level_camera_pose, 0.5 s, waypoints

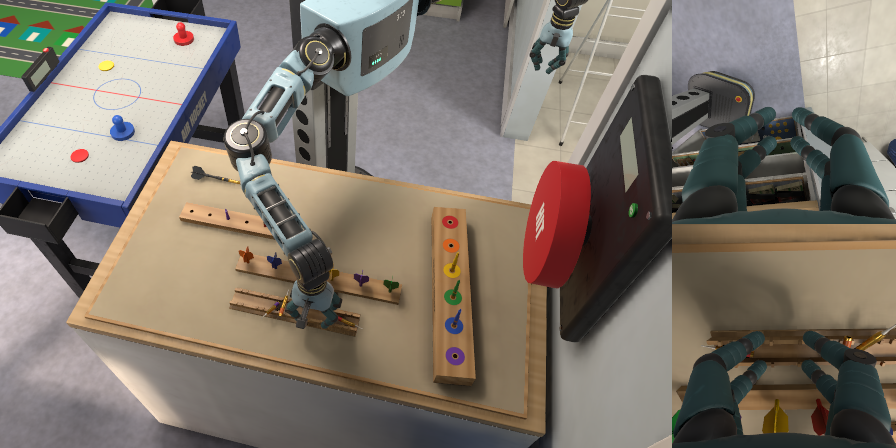R -50 1089 540, 0 100 0, -97 0 24, 39, tips 19 -28 131, 19 28 131, -19 28 131, -19 -28 131. L 616 1019 1315, -2 100 -2, 91 1 -41, 16, tips 19 16 131, 19 -16 131, -19 -16 131, -19 16 131. Base. Camera 1142, 0 81 58, 100 0 0
R488772385500600500403500524039t500500500i500500500m500500500r500500500 L654755579498600498591501459016t500500500i500500500m500500500r500500500 B500500500

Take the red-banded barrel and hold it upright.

R490777383500600500403500524039 Lt500501500m500501500
